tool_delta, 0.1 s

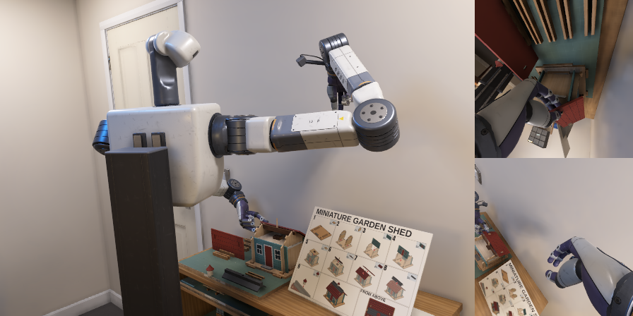R 310 79 1286, 0 100 0, 39 0 92, 14, tips 15 32 124, 23 61 126, 6 61 125, -10 40 66, -21 39 59. L 75 522 1572, 84 15 -53, 41 -81 41, 3, tips 14 -36 125, 24 -53 125, 5 -54 125, -10 -43 56, -22 -42 51. Base. Camera 668, -1 15 99, 100 7 0

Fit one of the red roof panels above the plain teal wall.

R500500500500500500501t500500500i500501500m500501500r500500500l500500499 L500500499500500500508t500504499i500495499m500495499r500501501l500500500 B500500500
